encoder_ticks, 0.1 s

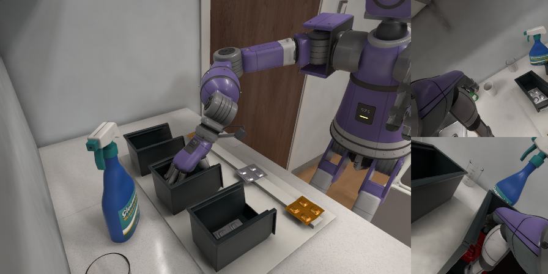R joints 98 43 -88 90 -132 61 -120, 615 -186 30, 0 0 -100, 100 -5 0, 82, tips 16 -1 124, 21 97 126, 4 96 126, -13 96 122. L joints 114 37 -46 94 62 -111 42, 543 183 363, 0 0 -100, -100 0 0, 96, tips 15 12 123, 21 -106 124, 4 -106 125, -13 -107 122. Torso joints 466. Base. Camera 926 232 492, -56 -65 -51, -76 65 0
3168,2538,1045,3068,551,2741,684,82,16,-1,124,21,97,126,4,96,126,-13,96,122,3345,2465,1522,3121,2759,789,2523,96,15,12,123,21,-106,124,4,-106,125,-13,-107,122,466,0,0,2048

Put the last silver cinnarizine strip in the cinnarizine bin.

3172,2540,1046,3073,554,2746,684,85,15,-4,124,21,97,125,4,97,125,-13,97,121,3345,2465,1522,3121,2759,789,2523,96,15,12,123,21,-106,124,4,-106,125,-13,-107,122,466,0,0,2048
